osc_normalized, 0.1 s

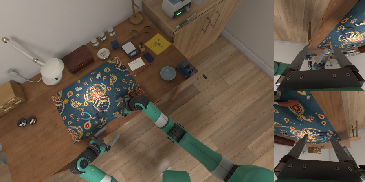R 628 -62 833, 52 45 -72, -66 75 0, 80. L 545 55 853, 17 -65 -74, 97 25 0, 80. Base. Camera 357 -81 1697, 28 -16 -95, -72 -69 -10

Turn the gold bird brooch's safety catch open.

[0.000, 0.000, 0.000, 0.000, 0.000, 0.000, -1.00, 0.000, 0.000, 0.000, 0.000, 0.000, 0.000, -1.00, 0.002, -0.074, 0.021]
